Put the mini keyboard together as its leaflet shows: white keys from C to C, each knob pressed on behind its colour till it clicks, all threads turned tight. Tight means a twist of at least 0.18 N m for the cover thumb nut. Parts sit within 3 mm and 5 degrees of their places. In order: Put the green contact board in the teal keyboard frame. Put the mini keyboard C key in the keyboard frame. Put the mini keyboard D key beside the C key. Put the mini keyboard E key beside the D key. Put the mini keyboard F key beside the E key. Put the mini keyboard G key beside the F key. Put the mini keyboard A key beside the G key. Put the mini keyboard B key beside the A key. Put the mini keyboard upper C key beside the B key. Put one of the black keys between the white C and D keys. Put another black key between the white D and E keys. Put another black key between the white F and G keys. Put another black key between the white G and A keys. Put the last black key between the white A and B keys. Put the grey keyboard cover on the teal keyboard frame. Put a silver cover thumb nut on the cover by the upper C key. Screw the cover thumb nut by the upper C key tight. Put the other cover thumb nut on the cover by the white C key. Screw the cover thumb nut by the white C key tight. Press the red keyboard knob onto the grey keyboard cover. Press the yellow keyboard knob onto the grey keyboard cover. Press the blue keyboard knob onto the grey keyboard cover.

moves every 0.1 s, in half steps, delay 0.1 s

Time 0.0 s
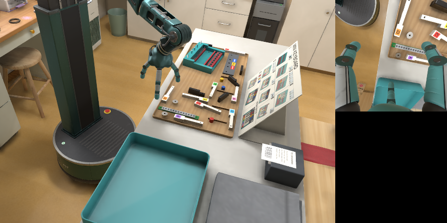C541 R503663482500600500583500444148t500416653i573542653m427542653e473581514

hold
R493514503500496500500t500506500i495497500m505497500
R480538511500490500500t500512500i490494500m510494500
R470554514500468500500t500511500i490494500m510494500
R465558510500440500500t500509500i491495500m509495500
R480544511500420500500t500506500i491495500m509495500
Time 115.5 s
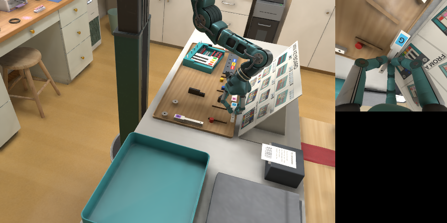C541 R582677467515597484595481475007t500482652i508504648m492504648e541609519

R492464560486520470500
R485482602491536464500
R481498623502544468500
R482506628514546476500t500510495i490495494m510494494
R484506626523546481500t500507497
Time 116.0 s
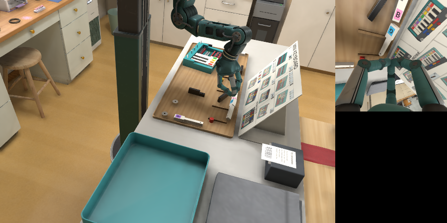C541 R579671485533589470579456457000t500491648i506503647m494503647e523614537

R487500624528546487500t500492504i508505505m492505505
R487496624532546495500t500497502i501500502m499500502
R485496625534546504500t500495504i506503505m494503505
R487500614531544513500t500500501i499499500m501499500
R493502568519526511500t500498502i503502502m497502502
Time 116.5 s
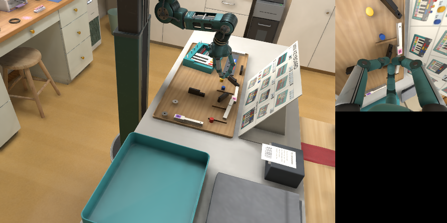C541 R574671523525595479544470416008t500486652i510506651m490506651e506613544

Rt500499501
hold
hold
R501500476496490495500t500495500i505503500m495503500
R504498448490480490500t500490500i510506500m490506500
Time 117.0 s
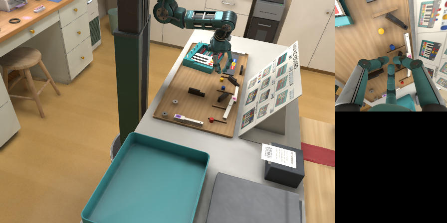C541 R574671527521596482540475412012t500485653i512507652m488507652e506613544

R508498421481470489500t500489500i510506500m490506500
R510500402475462492500
R510506392473458499500
R511510386474458506500
R518512385480460514500
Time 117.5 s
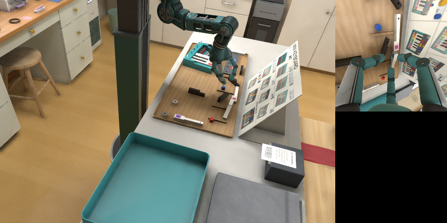C541 R576672506534591475561459432036t500474653i523513652m478513652e512613544

R525514387485464520500
R525518397494468528500
R518524414505472532500
R502528455511482527500
R489528493509492518500
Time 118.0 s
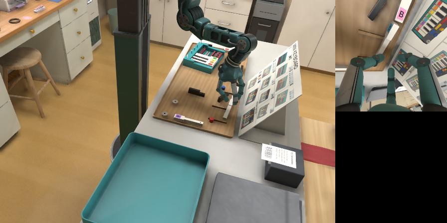C541 R581677477524595479586469460037t500473653i523513652m477513652e533612527

R489516506505498509500
R497504505
hold
hold
hold
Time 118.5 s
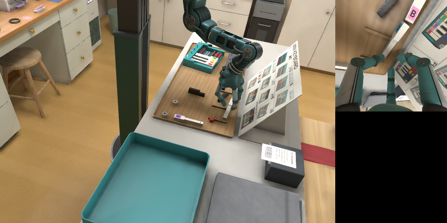C541 R579681477517597485590479462037t500473653i523513652m477513652e537611523

hold
R506502511507498497500
R509508521515498493500
R507516512519500505500
R506524501524500520500
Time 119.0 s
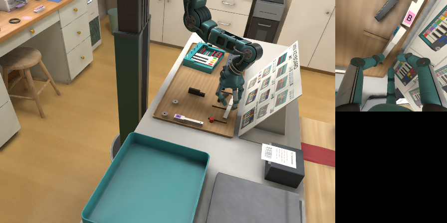C541 R580682479519598490590478461037t500473653i523513652m477513652e537611523

R505526496527500527500
R503528497521500519500
R500532500509500508500
R497530503
R497520503
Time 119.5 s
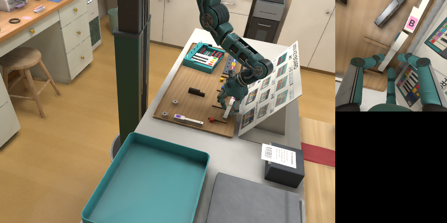C541 R581691480503600508591500459037t500473653i523513652m477513652e553602508

R498512501
hold
hold
hold
Rt500501500
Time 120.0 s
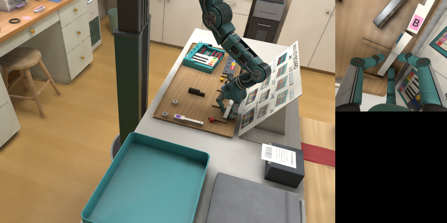C541 R580693480504600508591500459037t500473653i523513652m477513652e554601507

Rt500507500i495497500m505497500
Rt500511500i490494500m510494500
Rt500504499i496498499m504497499
Rt500508496i490494495m511494495
Rt500514492i484491490m516491490
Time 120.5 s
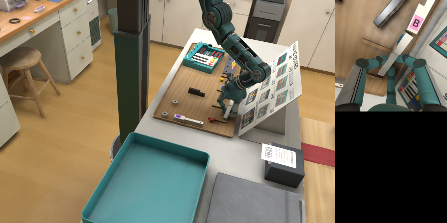C541 R580693480504600508591500459024t500480653i517510652m483510652e553601507

Rt500516492i483490490m517490490
Rt500517492i487492493m512493493
Rt500517492i490494494m511494493
hold
hold
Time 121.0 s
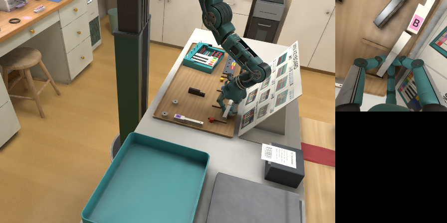C541 R580693480504600508591500459012t500479653i509505647m491505647e553601507

R500492500
R502484499
R500472500492502493500
R498460501485504484500
R497462500476510473500
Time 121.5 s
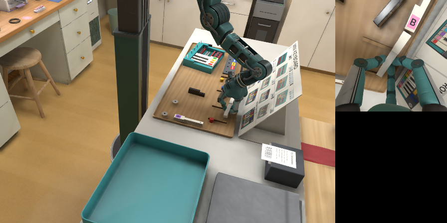C541 R581689479505600506591497459012t500479653i509505647m491505647e550604510

R496468495468518464500
R483474504472532466500
R461482519485552471500
R449492523498566476500
R450498520509570482500
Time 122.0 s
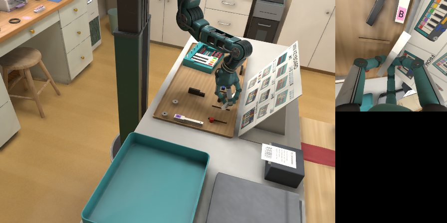C541 R577681480529593479572464441012t500479653i509505647m491505647e528613530

R454502516516570487500
R456504512520570489500
R458504511522568490500
R458504511524568491500
R459502510526568494500
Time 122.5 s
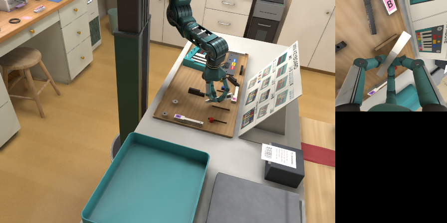C541 R564681484524593474514470406012t500479653i509505647m491505647e520614540

R460500511527568496500
R460502511527568496500
R459504510527566496500
R461504509530566496500
R461506509533566496500
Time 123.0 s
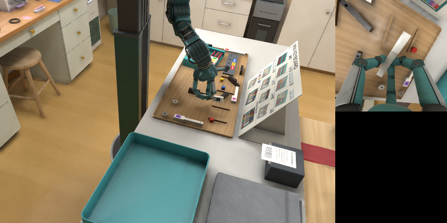C541 R551682488515598488446498416012t500479653i509505647m491505647e520614544

R464512506532560498500
R467522506529554497500
R478530505522538498500
R490536503513516500500
R497534500506504501500
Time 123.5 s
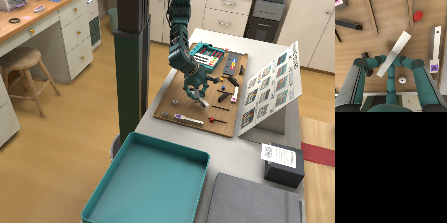C541 R543686490516599506415517451012t500479653i509505647m491505647e521614541

R500524500
R500516500
R500512500
hold
R500502500
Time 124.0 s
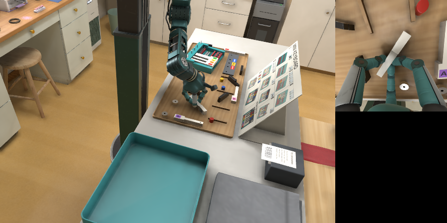C541 R543693490516598508414518453012t500479653i509505647m491505647e521614538

hold
hold
Rm510494495
Rt500515493i493496496m507496496
Rt500506497i502501501m498501501
Rt500497499i511507504m488507504
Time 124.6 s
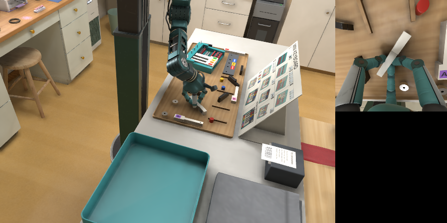C541 R543693490516598508414518453012t500478653i509505647m491505648e521614538

Rt500495500i514508505m486508505
Rt500494500i514508504m486508504
Rt500496501i507504502m493504502
Rt500499500i504502501m494503501
Ri503502501
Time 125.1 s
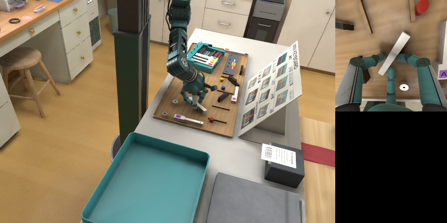C541 R543693490516598508414518453037t500472653i523513652m477513652e521614538

hold
R500500500m496502502
hold
R500498500
hold
Ri499500500
Rm499501500
Ri498499500
Rt500499500i499500500
R500494500t500494500i505503500m494504500
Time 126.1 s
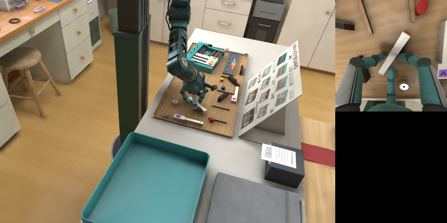C541 R543692490516598508414518453040t500473652i524514653m475515653e521614538

R500482500t500488500i510506500m487507500
R500474500t500486500i512507499m488507499
R500472500m493504499
R498476491498500504500i505503500
R496486480493500511500
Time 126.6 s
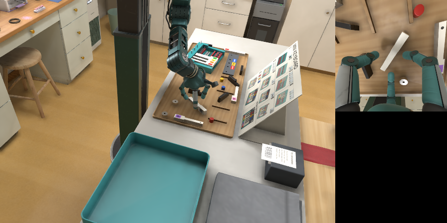C541 R543687490516598508414518453067t500458652i535520652m463522652e521614540

R495492471491498515500
R493494469491498518500
R495492468491500518500
R495492471491500518500
R495494471491498518500
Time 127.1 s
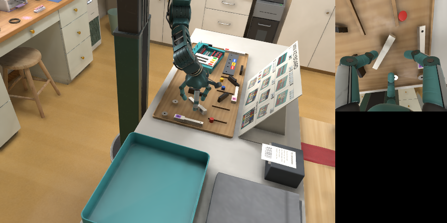C541 R541685483502600501413502451070t500457652i537522653m462522652e521614538

R495494471491498518500
R496502480493500511500
R498514491497500505500
R499520498
R500516500
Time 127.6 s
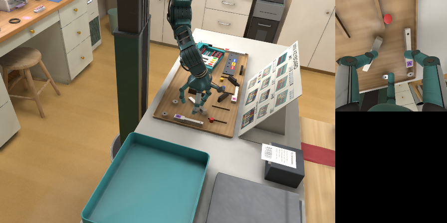C541 R540685477490599494414488451070t500457652i537522653m462522652e521614536

R497508500
R493506498
R491506495500500500500
R487506493
R487508493
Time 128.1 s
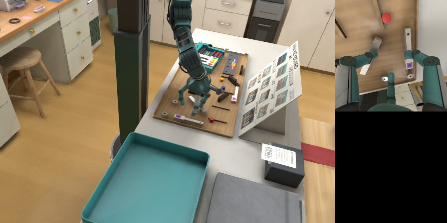C541 R539687476491599494414489451070t500457652i537522653m462522652e521614534

R487510493t500498501
R488508494
R491504495
R492498496
R493490498
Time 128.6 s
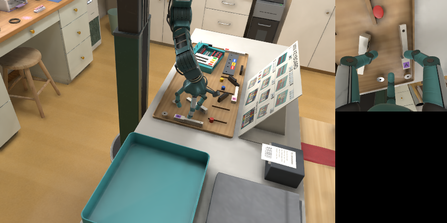C541 R535688474490599494414489451071t500456653i537522653m462522652e521614533

R497480500
R501470502
R503474500
hold
hold
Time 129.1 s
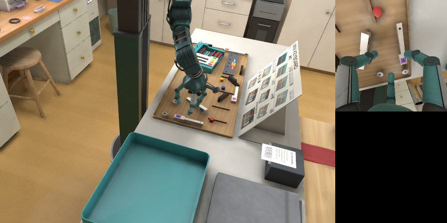C541 R535683474490599494414488451071t500456653i537522653m462522652e521614534

R501500502500502500500
R512500508500512497500t500494500i506503500m495503501
R524500517502524496500t500489500i510506500m490506501
R529500520503528495500t500487500i512507500m488507500
R530502522503528495500
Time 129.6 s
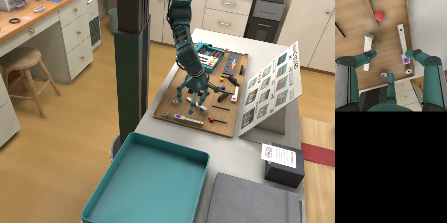C541 R538683476491600497408491461086t500448653i544525653m456526653e521614537

R529502520502530496500
R529502520501530494500
R528500519502528493500
R528500521502528493500
R529500520501528494500
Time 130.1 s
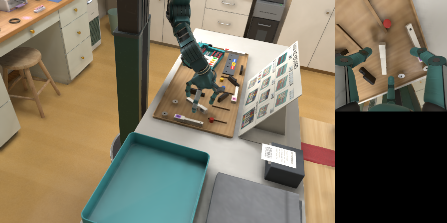C541 R547683482496600501401496488099t500442653i550529653m450529652e519614544

R529500520502528496500
R529502520503530495500
R528502519502530493500
R528500519502528493500
R528500521501528494500
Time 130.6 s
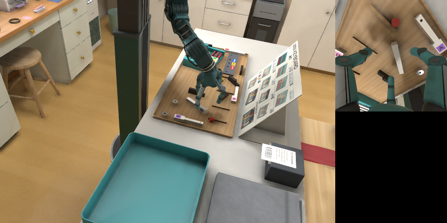C541 R554683487500600503401500514100t500442653i550529653m449529652e517613549

R528500521501528494500
R528502519503526495500
R517510512502516496500
R505520503
R500520500
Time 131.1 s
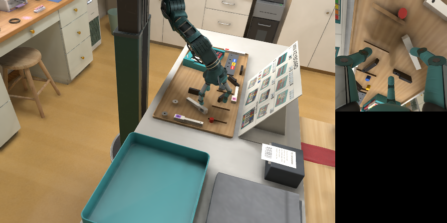C541 R561684492505600505407503536100t500442653i550529653m449529652e513612553

R499514498500500500500
R500508500
hold
hold
Ri501501501
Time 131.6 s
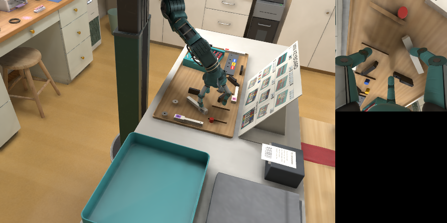C541 R561687492505600504407503537099t500442653i550529652m449529652e513613553

hold
R497506500i502501501
R495506497
R492506496
R491506495
R491506495i502501500
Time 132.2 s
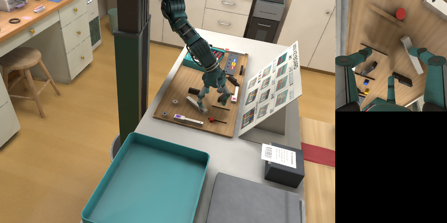C541 R560687491505600503407503537099t500442653i550529652m449529652e514613553

R492504493
R491504495
R491504495
R492504493i499499500
R492504493
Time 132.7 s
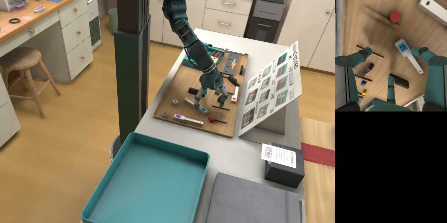C541 R557688489505600504407503536101t500442653i552530652m449529652e515613552

R492504493
R495500494i499499500
R497492497
R499482498
R503472503
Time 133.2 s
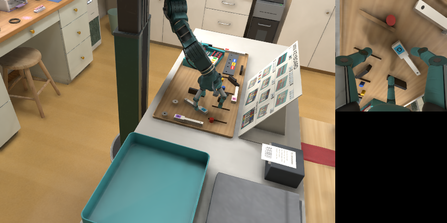C541 R556688488506600505407504536100t500442653i551529652m449529652e516613552

R505466506
R504478505
hold
hold
R497478500500494500500t500502500i497498500m503499500
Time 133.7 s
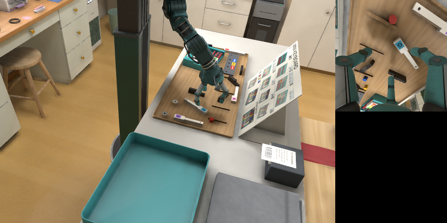C541 R556682488506600504407504536100t500442653i551529652m449529652e515613553

R494460499498484501500t500507500i492496500m507496500
R483468501497460503500t500511500i489494500m511494500
R472482500497436503500t500509500i489494500m510494500
R468492498497426503500t500510500i490494500m510494500
R465498498493424503500t500512500i490494500m510494500
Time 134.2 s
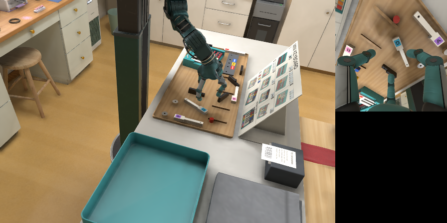C541 R553676489503600503400503508079t500452653i541524652m459524652e517613552

R464500501488422504500t500512500i490494500m510494500
R466498502485424504500t500513500i490494500m510494500
R468506502490430503500t500512500i490494500m510494500
R473516499495440504500t500505499i495497499m505497499
R485528497507464505500t500502500i499499500m501499500
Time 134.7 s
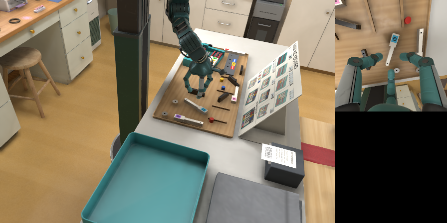C541 R542676488501600493423497436040t500472653i525514652m475514653e520614545

R493534498514486504500t500502500i499499500m501499500
R497524497510496502500t500509497i491495497m509495497
Rt500502500i499499500m501499500
Rt500503499i497498499m504498499
Rt500497502i503502502m498501502
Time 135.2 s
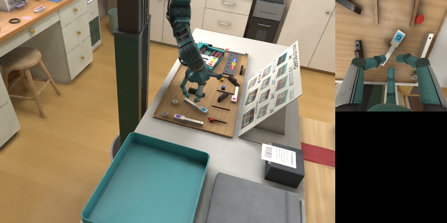C541 R541682488500600500431500427030t500477652i520512651m480512651e520614540

R501504502t500498501
R501520502502500499500m498501501
R500536503t500499500
R498542501
R500538500
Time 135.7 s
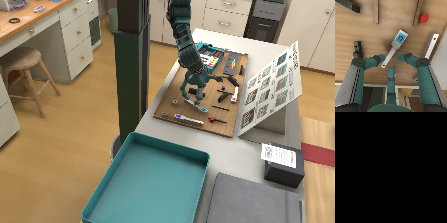C541 R541687489500600501431501427034t500475653i522513653m478513653e520614539

R500528500
R500518500
R500508500
R500502500
hold
